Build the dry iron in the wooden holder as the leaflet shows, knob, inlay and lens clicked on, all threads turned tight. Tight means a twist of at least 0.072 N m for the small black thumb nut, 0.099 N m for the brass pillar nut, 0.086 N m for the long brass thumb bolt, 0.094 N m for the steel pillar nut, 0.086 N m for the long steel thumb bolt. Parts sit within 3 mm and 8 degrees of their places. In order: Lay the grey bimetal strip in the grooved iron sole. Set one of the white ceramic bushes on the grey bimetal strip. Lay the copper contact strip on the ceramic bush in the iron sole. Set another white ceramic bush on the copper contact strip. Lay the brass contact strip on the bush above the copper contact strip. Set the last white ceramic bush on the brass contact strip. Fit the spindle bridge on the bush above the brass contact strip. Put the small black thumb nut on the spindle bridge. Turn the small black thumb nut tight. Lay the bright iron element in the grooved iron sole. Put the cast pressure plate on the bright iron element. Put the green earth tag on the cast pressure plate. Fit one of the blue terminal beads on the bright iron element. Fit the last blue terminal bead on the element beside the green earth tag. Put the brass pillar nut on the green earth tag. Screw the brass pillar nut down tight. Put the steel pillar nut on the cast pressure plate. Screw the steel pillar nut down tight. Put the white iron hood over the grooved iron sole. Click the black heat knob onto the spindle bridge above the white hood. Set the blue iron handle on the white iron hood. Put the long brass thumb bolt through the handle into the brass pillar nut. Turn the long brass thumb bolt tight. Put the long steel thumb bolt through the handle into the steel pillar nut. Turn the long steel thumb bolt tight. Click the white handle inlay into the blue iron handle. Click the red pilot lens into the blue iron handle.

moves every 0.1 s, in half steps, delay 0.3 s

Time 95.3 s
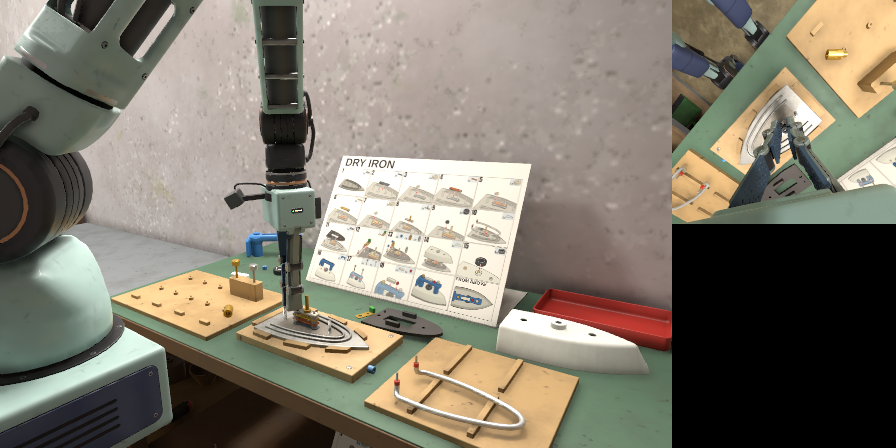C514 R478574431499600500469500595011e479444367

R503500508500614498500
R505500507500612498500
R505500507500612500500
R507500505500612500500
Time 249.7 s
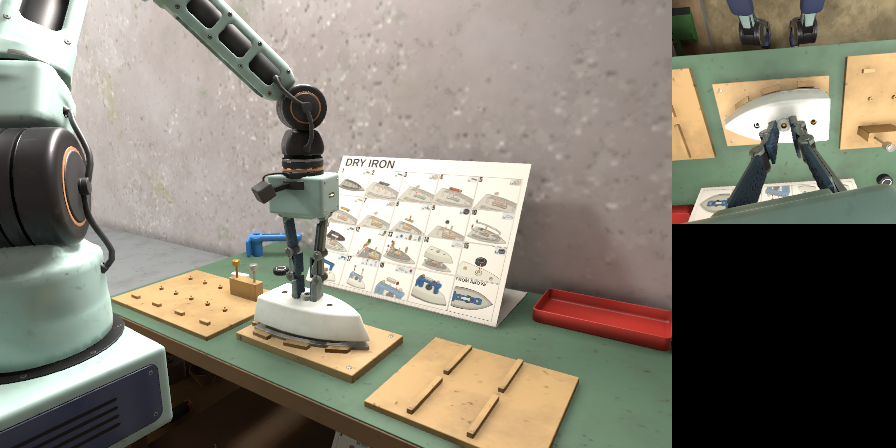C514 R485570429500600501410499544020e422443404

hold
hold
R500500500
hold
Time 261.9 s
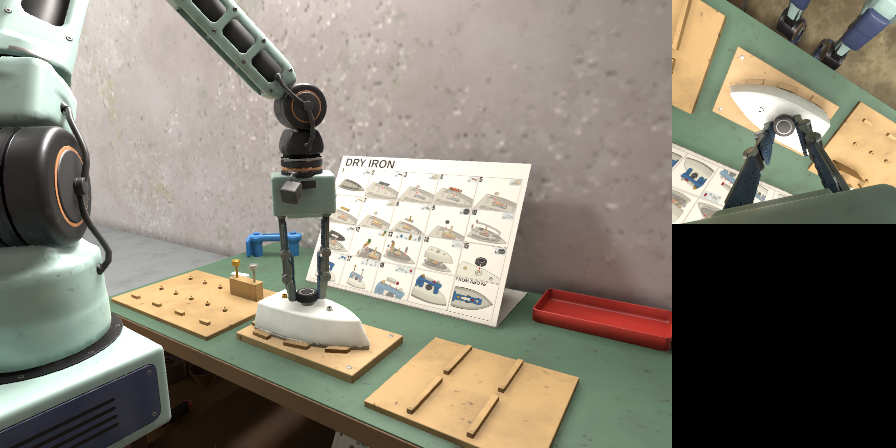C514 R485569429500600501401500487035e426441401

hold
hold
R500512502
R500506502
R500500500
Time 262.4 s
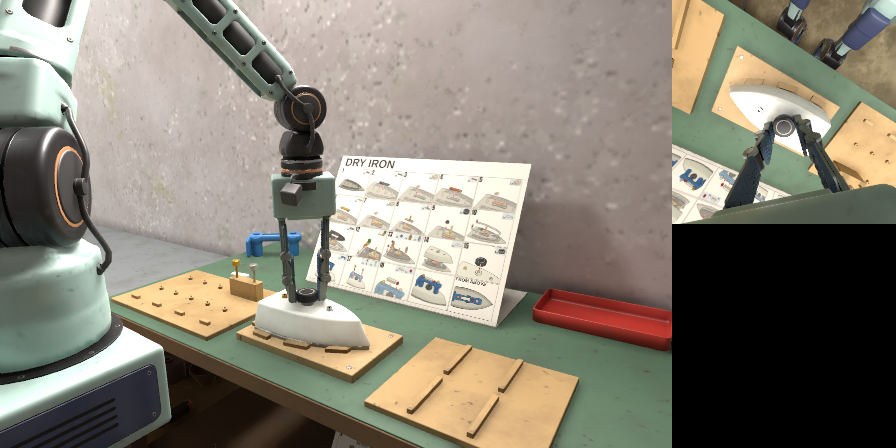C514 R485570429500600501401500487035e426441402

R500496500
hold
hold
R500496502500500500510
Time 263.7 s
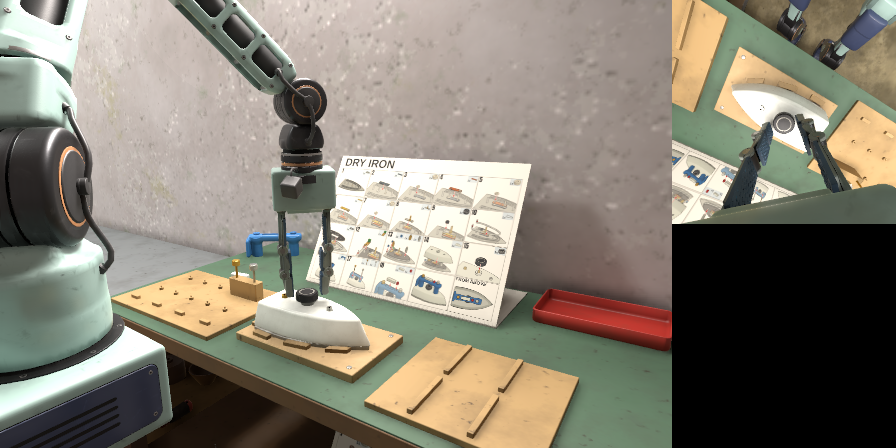C514 R485566430500600501401500487043e425439399

R484468589496452485497
R480490602494442483500
R479500612492438481500
R480502619492440481500
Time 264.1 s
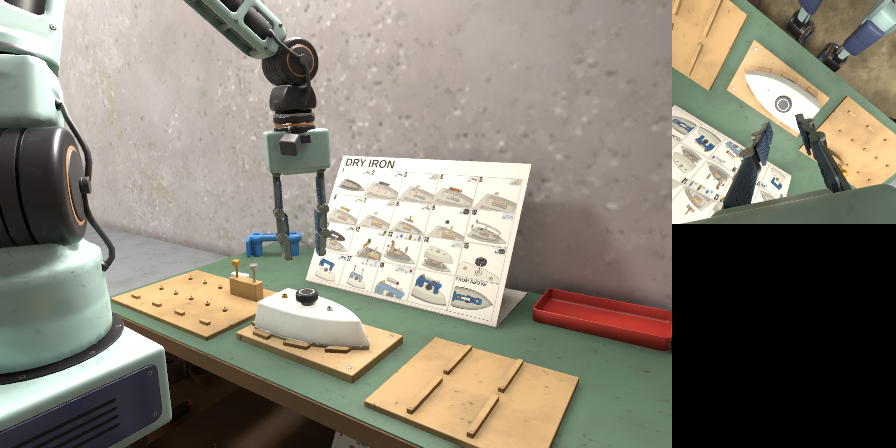C514 R483552437504600501404504472043e421435392

R486500621490444483500
R494500620490450485500
R500502619491454487500
R505500615491460487500
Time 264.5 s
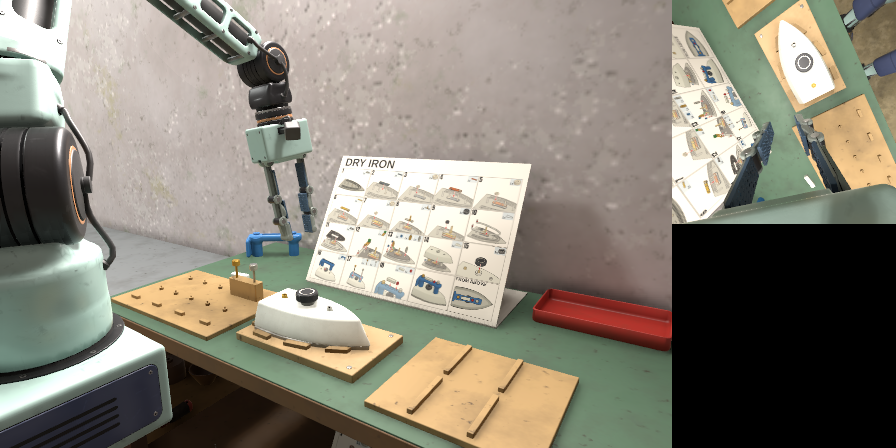C514 R479551461518598499427513433040e415442402

R507500616491462487500e509570565
R507502614489462489500e517578564
R506506609489464489500
R508516608489466489500
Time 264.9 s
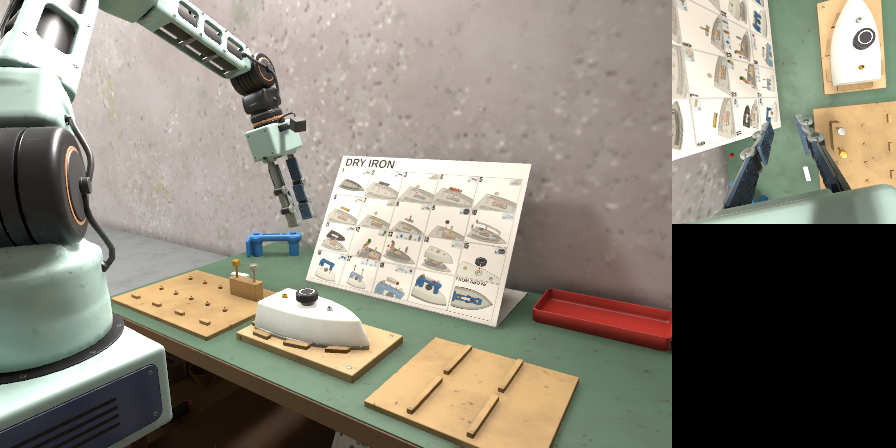C514 R478550487528596499456512411040e415455417

R507532597491470491500
R507552583493474491500
R505562563495480493500
R504560535496488496500
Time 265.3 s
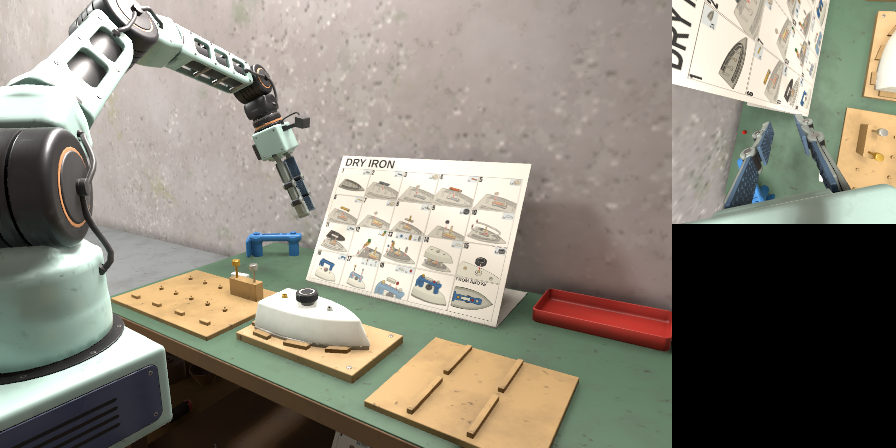C514 R479552511537593498483505402040e421475432

R502546514
R499522506
hold
hold
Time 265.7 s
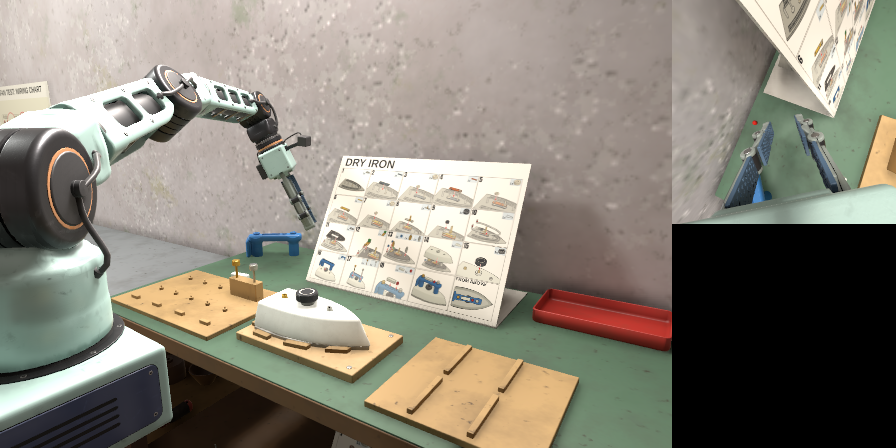C514 R480564524542591498498499400040e431498440

hold
hold
B500504500
B500511500
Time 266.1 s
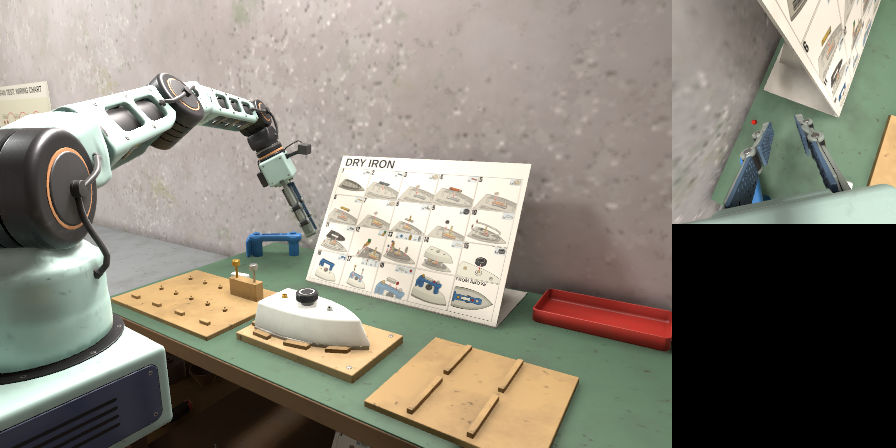C514 R480567525542591499498500400040e431500440

B499518500
B499523500
R500500500 B499527500
B498531500
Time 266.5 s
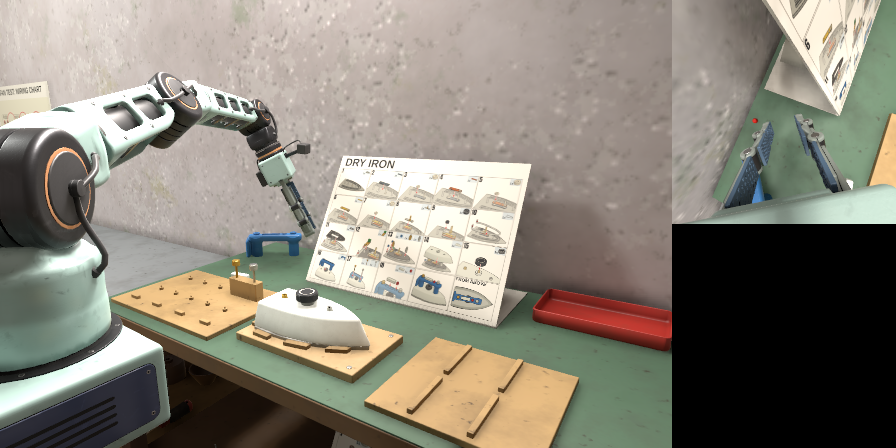C514 R479567526542591500498500400040e429499441

B498533500
B498534500
B499533500
B499532500
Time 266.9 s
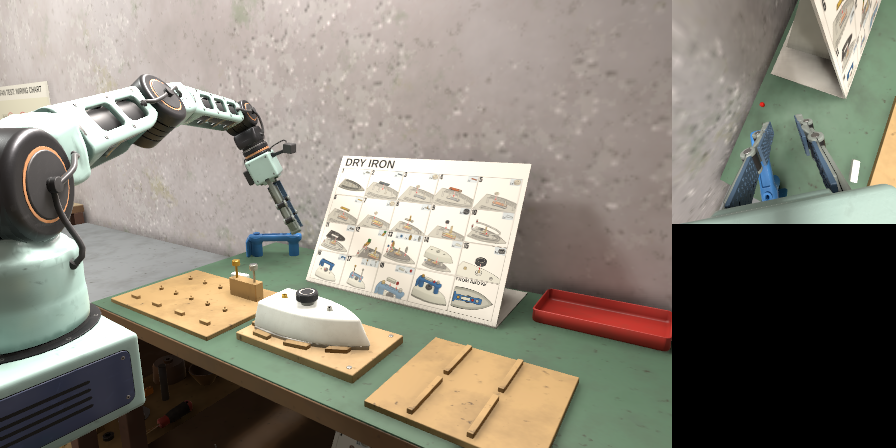C514 R469567533542591500498500400040e420499448

B499528500
B499524500
B499519500
B499513500
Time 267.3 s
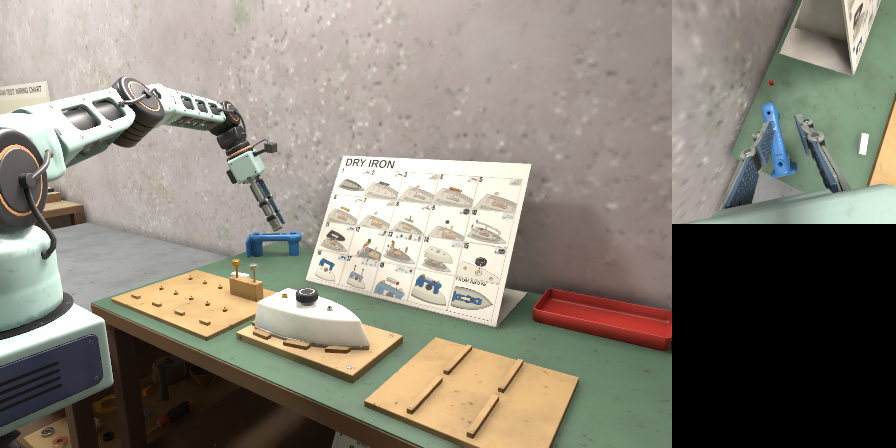C514 R457567542542591499498500400040e408499457

B499506500
hold
hold
hold
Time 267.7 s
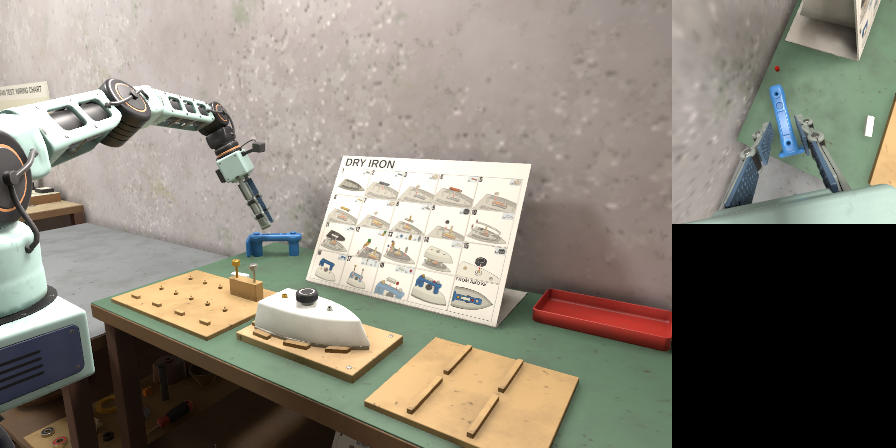C514 R450567547542591499498500400040e401500462

hold
R500500500
hold
hold
R502520500
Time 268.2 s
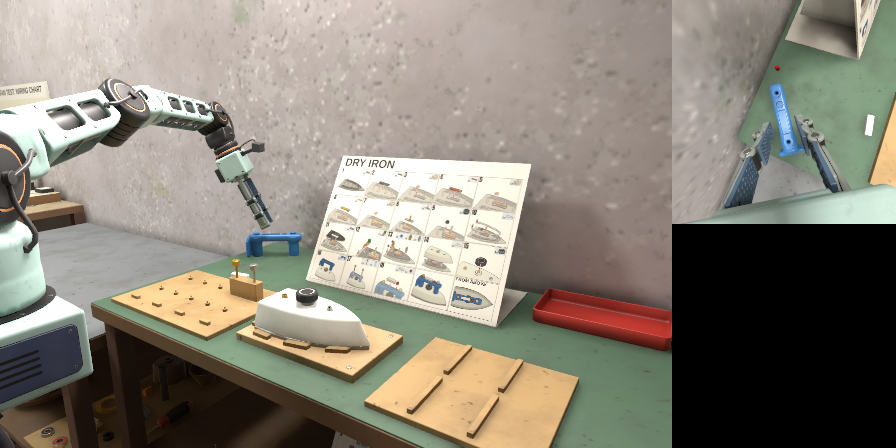C514 R450567547542591499498500400040e401499462

R504540502
R504548502
R502542502
R498530500
R500516500
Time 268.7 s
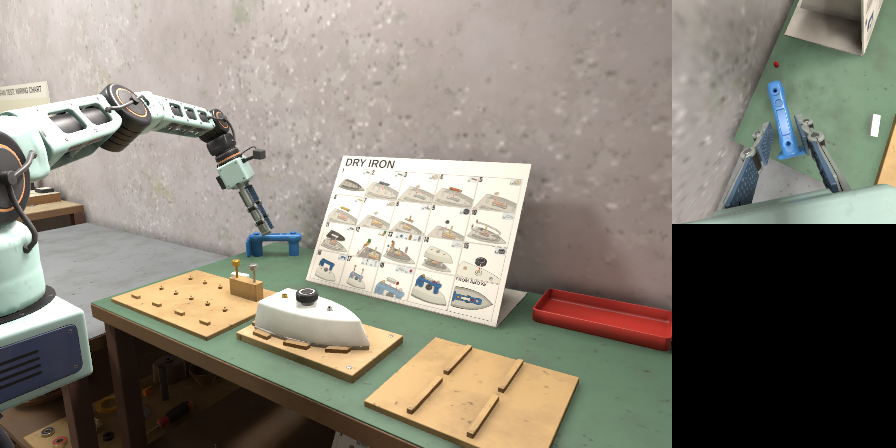C514 R451573548542591499498500400040e401502463

R500506500
hold
R500500500500500500460
hold
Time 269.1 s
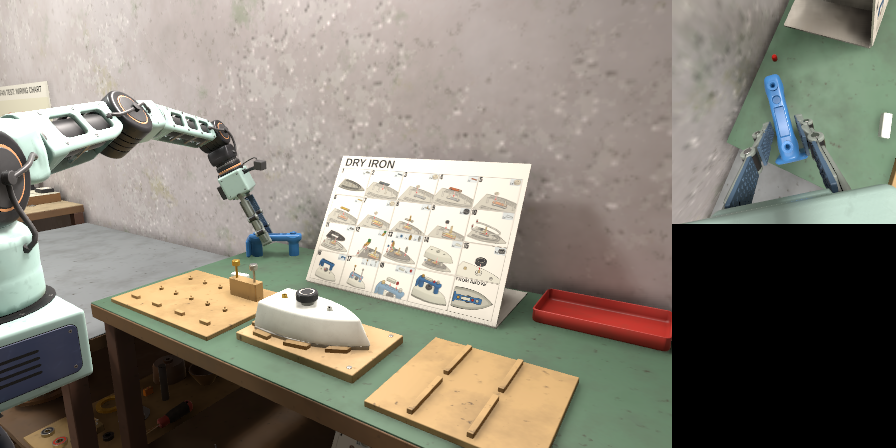C514 R451578548542591499498500400040e401505463

hold
hold
hold
hold
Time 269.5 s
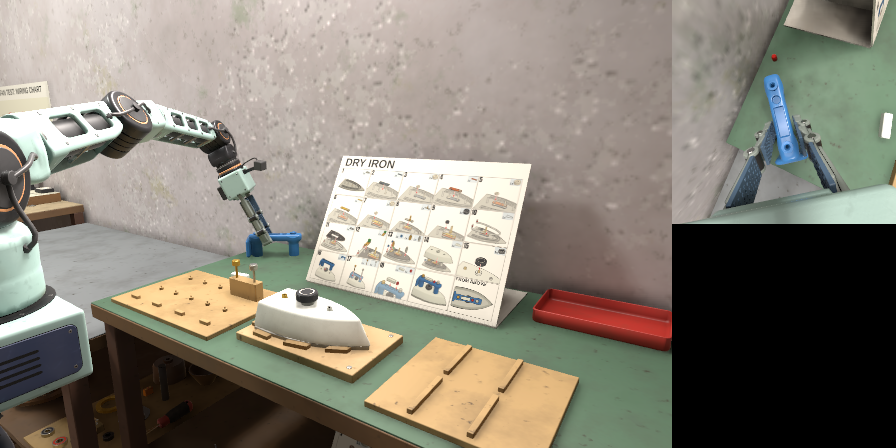C514 R451578548542591499498500400027e401505463

hold
hold
R500468498
R501438492500502500500
R505430470500506502500
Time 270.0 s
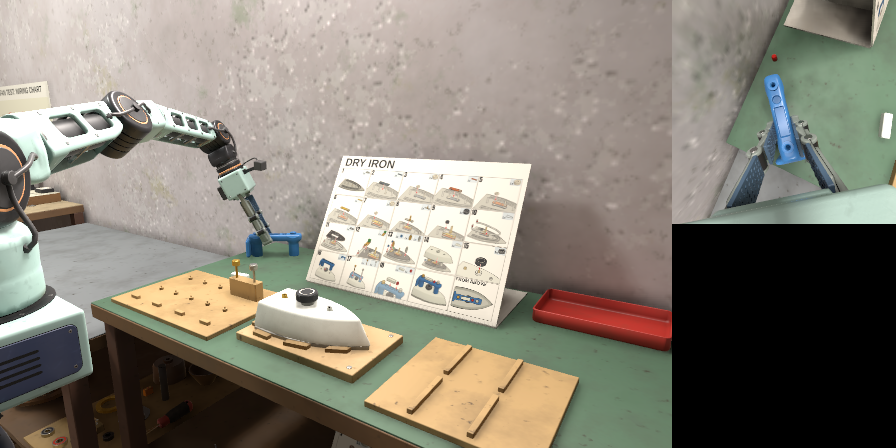C514 R451578548542591499498500400026e401505463

R514442447500508502500
R521440424500512500500
R523434406500516500500
R521434402500516502500
